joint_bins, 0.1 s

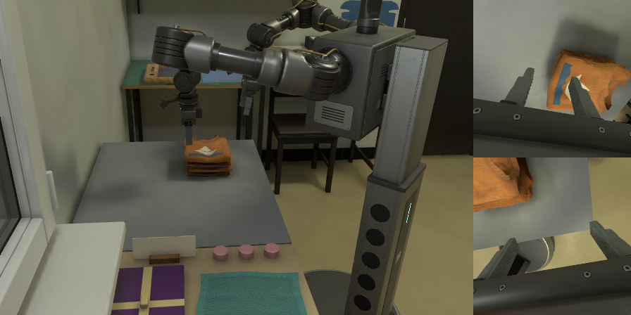R joints 103 14 -111 100 -61 5 -47, 529 -66 184, 9 15 -98, 69 -72 -5, 108. L joints 105 41 -115 109 -68 5 21, 508 282 174, 5 -6 -100, 69 -72 8, 54. Torso joints 734. Base. Camera -447 1311 770, 53 -73 -43, -80 -60 3

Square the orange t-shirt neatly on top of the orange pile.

128 128 128 128 128 128 128 251 124 117 128 115 128 130 127 85 128 128 128 128
